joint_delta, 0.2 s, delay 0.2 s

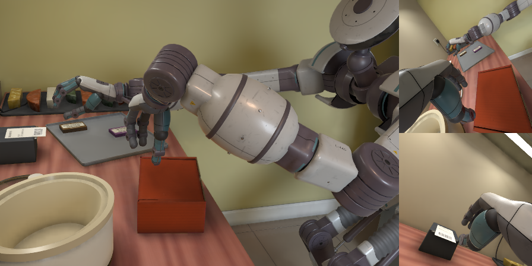R joints 104 40 -62 88 -5 -47 78, 1058 -225 137, 79 0 -62, 61 -11 78, 24, tips 22 35 153, 30 80 154, 6 80 155. L joints 119 40 -54 70 104 -87 -43, 877 233 192, 2 -9 -100, -27 96 -9, 64, tips 22 -16 154, 30 -100 155, 6 -101 155. Torso joints 279. Base. Camera 1052 1159 613, -28 -88 -37, -96 28 5

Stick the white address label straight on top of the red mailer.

R478457494446442520535501t500500500i500500500m500500500 L495529497535510507514472t500485500i500516500m500516500 B500500500
